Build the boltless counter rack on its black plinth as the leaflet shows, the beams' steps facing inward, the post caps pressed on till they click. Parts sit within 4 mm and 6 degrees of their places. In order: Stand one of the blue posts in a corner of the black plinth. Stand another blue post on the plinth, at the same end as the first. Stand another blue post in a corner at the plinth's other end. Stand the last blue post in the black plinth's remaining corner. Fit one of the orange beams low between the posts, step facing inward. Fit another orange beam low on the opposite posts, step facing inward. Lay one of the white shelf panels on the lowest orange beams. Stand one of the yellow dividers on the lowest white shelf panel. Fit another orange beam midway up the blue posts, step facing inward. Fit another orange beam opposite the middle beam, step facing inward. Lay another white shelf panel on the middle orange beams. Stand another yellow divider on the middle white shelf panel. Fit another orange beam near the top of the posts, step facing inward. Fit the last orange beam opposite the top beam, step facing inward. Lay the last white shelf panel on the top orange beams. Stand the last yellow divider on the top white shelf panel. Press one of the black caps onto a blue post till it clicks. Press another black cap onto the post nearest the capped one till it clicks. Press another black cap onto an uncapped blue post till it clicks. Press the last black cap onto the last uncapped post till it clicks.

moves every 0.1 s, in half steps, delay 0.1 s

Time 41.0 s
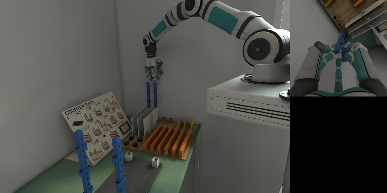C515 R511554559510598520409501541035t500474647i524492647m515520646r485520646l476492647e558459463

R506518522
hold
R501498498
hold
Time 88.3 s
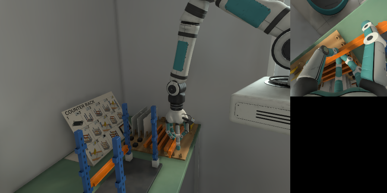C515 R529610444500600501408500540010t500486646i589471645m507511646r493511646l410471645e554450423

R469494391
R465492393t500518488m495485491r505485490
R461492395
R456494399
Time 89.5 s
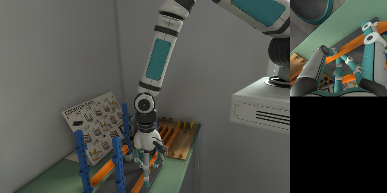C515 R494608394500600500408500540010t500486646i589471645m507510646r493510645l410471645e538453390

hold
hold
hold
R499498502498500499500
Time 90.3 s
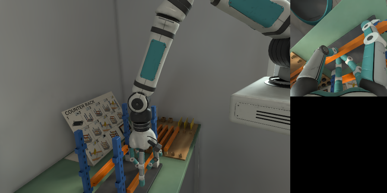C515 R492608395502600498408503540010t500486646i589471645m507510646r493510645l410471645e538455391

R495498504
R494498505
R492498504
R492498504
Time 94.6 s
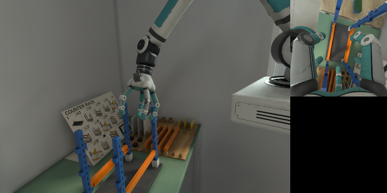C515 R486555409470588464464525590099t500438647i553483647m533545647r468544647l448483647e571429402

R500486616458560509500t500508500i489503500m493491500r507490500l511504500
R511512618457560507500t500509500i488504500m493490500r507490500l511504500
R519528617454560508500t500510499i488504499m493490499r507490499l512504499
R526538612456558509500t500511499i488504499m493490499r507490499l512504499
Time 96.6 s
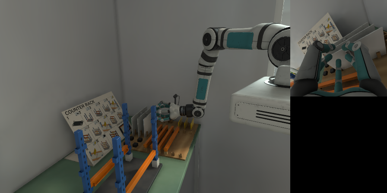C515 R511601518407510535509600496040t500472646i526491646m516522646r484522646l474492646e580498467

R500512503
R500500497500502500500
hold
hold
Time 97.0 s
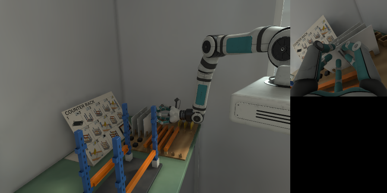C515 R511606521409507540506600497040t500472647i526491647m516522647r484522646l474492646e579504467

R492504501502500501500
R482510504502500504500
R475516506502500507500
R474516508502500507500
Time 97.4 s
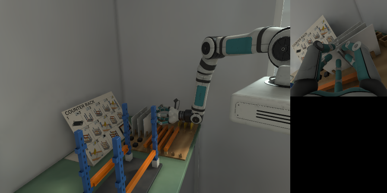C515 R509607522408506540505600498040t500472647i526491647m516522647r484522646l473492646e578507466

R484510505502500504500
R494502501
hold
hold
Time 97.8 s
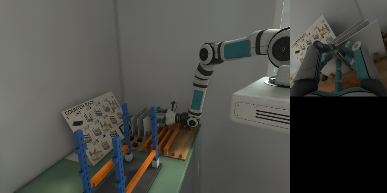C515 R505609523408502540502600499040t500472647i526491647m516522647r484522646l473492646e576513465

hold
hold
R500498497
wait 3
Rt500504500i497501500m498497500r502497500l503501500
Rt500505500i495502500m497496500r503496500l504501500
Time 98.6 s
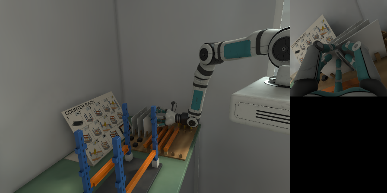C515 R505609523408502540502600499040t500472647i526491647m516522647r484522646l474492646e576513465

Rt500505500l504501500
Rt500505500i495502500m497496500r503496500l505501500
Rt500505500i495502500m499500500r503496500l505501500
Rt500505500i495501500r503496500l505502500
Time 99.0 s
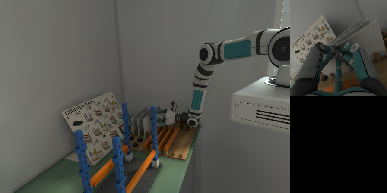C515 R505609523408502540502600499030t500478647i522493647m514519647r486518647l478493647e576513465

Rt500505500i495501500r503496500l505502500
Rt500500499i495502500r503496500l505502500
Rt500499500i495502500r500500499l505502500
Ri495502500l505502500
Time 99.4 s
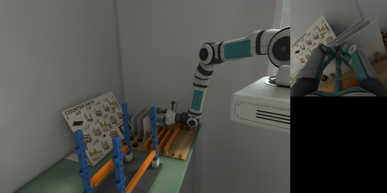C515 R505609523408502540502600499025t500481647i515495647m514519647r489514647l484495647e576513465

Ri494502500l505502500
Ri499500499r500501500l506502499
Rl506502500
Rt500505498i492502496m497495498r504497498l506502497
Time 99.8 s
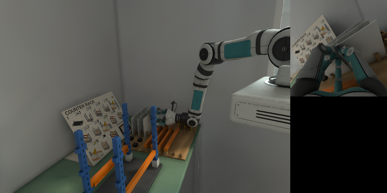C515 R505609523408502540502600499027t500480647i513496648m514520647r488515646l488496647e576513465

Rt500512494i481506490m491486492r510488492l515505490
Rt500518489i473509482m485479485r514481485l523507481
Rt500518489i471508479m485482486r515482485l526507479
Rm486490490l526505479
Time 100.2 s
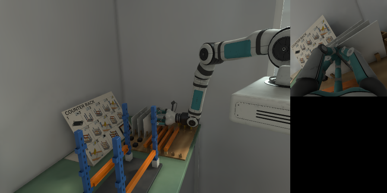C515 R505609523408502540502600499016t500484645i511498647m512511643r490511644l490499646e576512465

R501502498500500500500i472506480m487492492r515486487l525504482
Ri472505480
Rm486493493l525503482
R502486497
R502460497i471504479m485494492l526502481
R500428500
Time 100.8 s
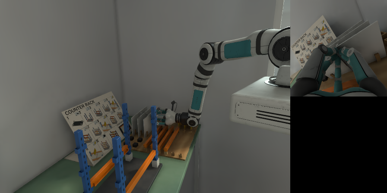C515 R505608523408502540502600499014t500485645i511499646m511511643r490510644l490499646e576511465

R500408500
R498398486501494498500i470502478l526501481
R494396468501484496500
R493404447504472491500i470501478m484494492r516487487l527500481
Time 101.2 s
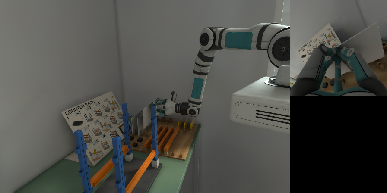C515 R505590522408503539503600499014t500485645i511499646m511511643r489510644l490499646e576493465

R488416426508462486500
R483424412512454484500i469501478m484495492r517488487l527499481
R483432407516448482500
R482438401520444483500i469500477m484496492
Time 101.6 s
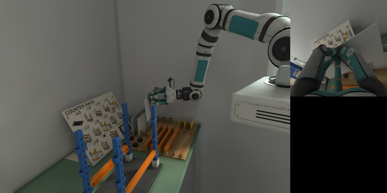C515 R501570503401513509513599509014t500485645i510499646m510511643r489510644l490498646e579467457

R480440400526442482500
R480442400530440480500i468499476m483497493r518488487l527499480
R482442398533438480500
R480442397537436481500
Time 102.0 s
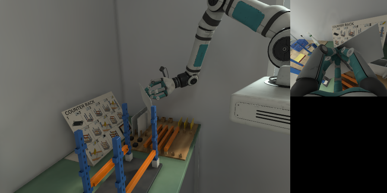C515 R498559483407527476518593532014t500485645i510499646m510511643r489510644l490498646e579456449

R477442398543432483500t499515491m483498493r519489487l528498480
R477442398548430483500
R477444395550430483500i467498475r520490487
R476448392552426484500
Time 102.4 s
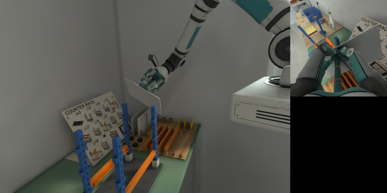C515 R493547460432551448506575566014t500485645i510499646m510512643r489509644l490497646e575442434

R476454389554424485500
R474462388557422488500
R475468384557420491500
R478484383554420491500
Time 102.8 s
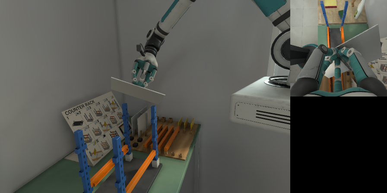C515 R489539435471580447469544584014t500485645i510499646m510512643r489509644l490497646e572432414

R480502384553420490500t499515491r521491487l528498480
R479522392547424491500
R482536401542430491500t499515491r522491487
R489542424530444493500t499515491
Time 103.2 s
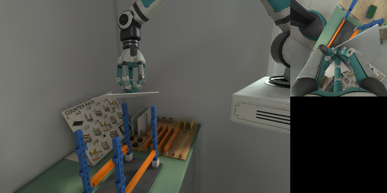C515 R484540411502597476424517563014t500485645i510499646m510512643r489510644l490497646e567430397

R496542452520464497500t499515491
R501530478510484500500t498515491m483498493
R503510492t498515491l529497480
R503498500500500500500t498515491
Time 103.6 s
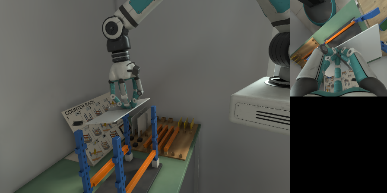C515 R482549399511599496409511540014t500485645i510499646m510512644r489510644l490497646e561433390

Rt498514491r523491486
Rt498514491
Rt498514491r523492486
Rt498514491
R506496502t498514491
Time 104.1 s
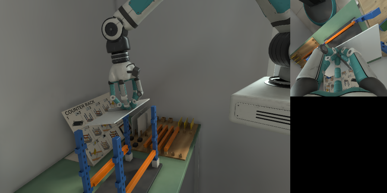C515 R482549399511599496409512540014t500485645i510499646m510512644r489510644l490497646e561433390

Rt498514491
Rt498514491r524492486
Rt498514491
Rt498514492i467497476
R504504501t498514492
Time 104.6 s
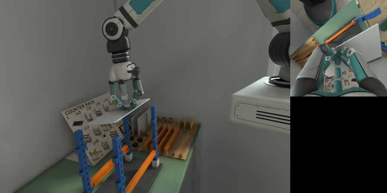C515 R482549399511599496409512540014t500485645i510499646m510512644r489510644l490497646e561433390

R506528499500498503500t498514492
R504558501t498514491r524493486
R504584501499496502500t498514491r525493486l529497479
R504600501499496504500t498514491
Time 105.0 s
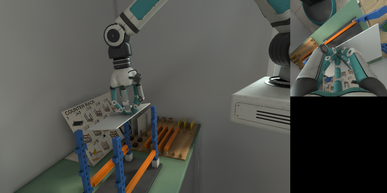C515 R482556399510599496409511539014t500485645i510499646m510512644r489510644l490497646e558434390

R504606501499496504500t498514492
R507606500499496504500t497514492
R506604502499496504500t497514492
R504600501499496504500t497514492
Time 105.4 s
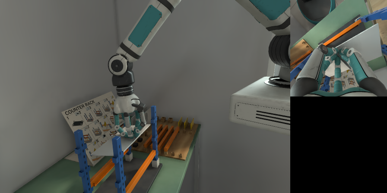C515 R483580399508600495407510536014t500485645i510499646m510512644r489510644l490496646e547444392

R504584501499496504500t497514491
R506562499t497514491
R503530500t497514492
R503506500500500503500t497514492
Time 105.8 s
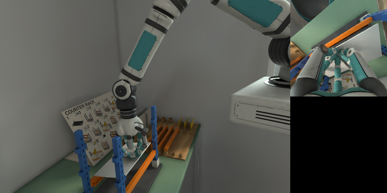C515 R483600400507600494406508534014t500485645i510499646m510512644r489510644l490496646e538455394

Rt497514492
Rt497514491
R503500500t497514491
R502508501t497514491
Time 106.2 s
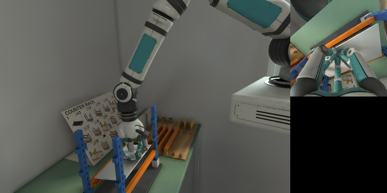C515 R483601400506600495406507534014t500485645i510499646m510512644r489510644l490496646e538455394

R502516501502502501500t497514492
R499518502t497513492
R499516502t497513492
R499514502t497514492
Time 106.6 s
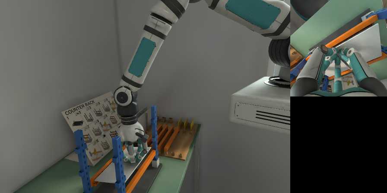C515 R482604400506600495406507534014t500485645i510499646m510512644r489510644l490496646e536457394

R498510503t497514492
R499504502t497514491r525493485l529498479
Rt497514491
R503498500t497514491
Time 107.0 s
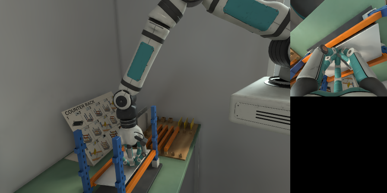C515 R482607400506600495406507534014t500485645i510499646m510512644r489510644l490496646e534460395

Rt497514491
Rt500496499l528501479
Rt500493499i479498487m489499496r516496492l518500489
Rt500483506
Rt500483506r516497493l518501489
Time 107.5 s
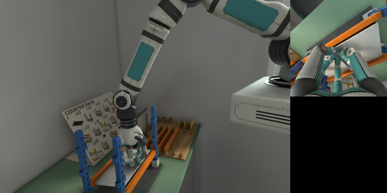C515 R482607400506600495406507534016t500482644i511498647m510511644r489509644l490496646e534460395

Rt500483504
Rt500482503l519502488
Rt500482502i486500492m492500497r509498496l512501493
Rt500482501
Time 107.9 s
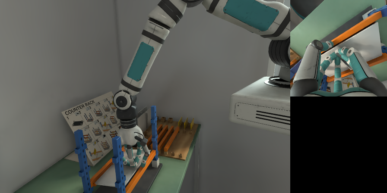C515 R482607400506600495406507534032t500457651i511497647m510511644r489509644l490495646e534460395

Rt500482500m492500498
hold
hold
hold
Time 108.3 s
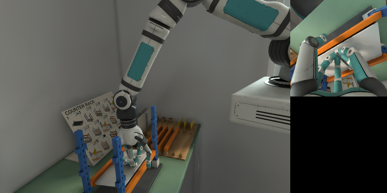C515 R482607400506600495406507534045t500439652i511497647m510511644r489509644l490495646e534460395

hold
R502496501500500497500
R500496503
R502500501502500504500
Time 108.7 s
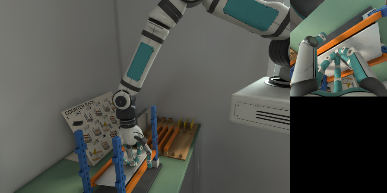C515 R481607400507600495406508534046t500436652i511497647m510511644r489509644l490495646e534460395

R506506499504500511500
R507508498503500512500
R507508498504500511500
R507508498504500511500
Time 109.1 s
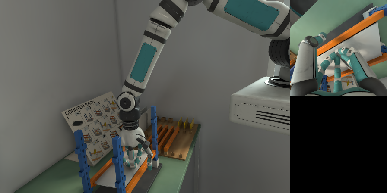C515 R482609400499600498406499534046t500436652i511497647m510511644r489509644l490495646e535459394

R508508499504500511500
R508508499504500511500
R507506498504500511500
R506502499
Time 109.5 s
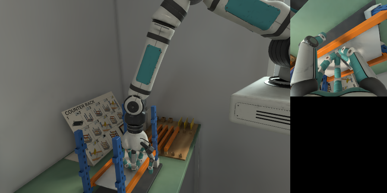C515 R482611400492600501406492534046t500436652i511497647m510511644r489509644l490495646e535459393

hold
hold
hold
Rt500496496i505498500m503504500r497504500l495498500
Rt500483497
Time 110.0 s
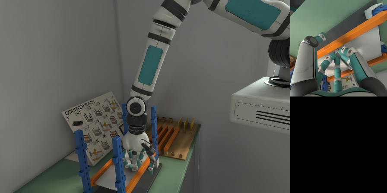C515 R483612400490599502407490534046t500436651i511497647m510511644r489509644l490495646e535458393

Rt500482496
Rt500488498i505499500m503504500r497504500l495499500
R503498500t500491498i505498500m502504500r498505500l495499500
Rt500494499m503506500r499506500l495500500
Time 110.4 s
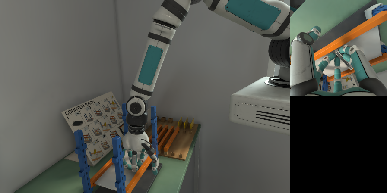C515 R483611400490599502406490534065t500419647i517495647m513516643r486513643l484493646e535458393

Rt500495499i504498500m504508502r498508502l496500500
Rt500495499m504507503r497509503l497500501
Rt500495499
Rt500495499
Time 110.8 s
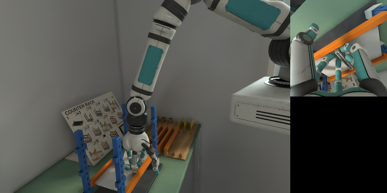C515 R483611400490599502406490534081t500412646i521493646m517523646r483522645l480493646e535458393

Rt500495499
Rt500495498
R503496500t500507501m499499500r500500501
R503484500t500520501m497497500r502497500
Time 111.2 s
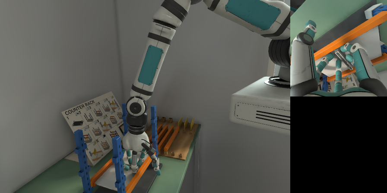C515 R483611400490599502406490534087t500406645i521493647m518524646r482524646l479493647e535458393

R509468502500502500500t500523502
R538454506500510500500t500518500m497497500r503496500
R571446509498520499500t500513500m497496500r503496500
R599450512496526499500t500511500
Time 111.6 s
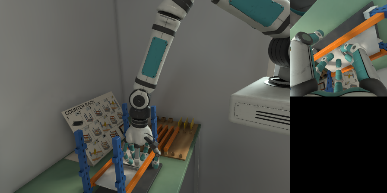C515 R488604401490600502408490539065t500431647i521493647m515521646r484521647l479493647e539453393

R615460517496532499500t500511500
R619468525497536498500t500511500
R616474532497536498500t500512500
R611482549497538498500t500512500
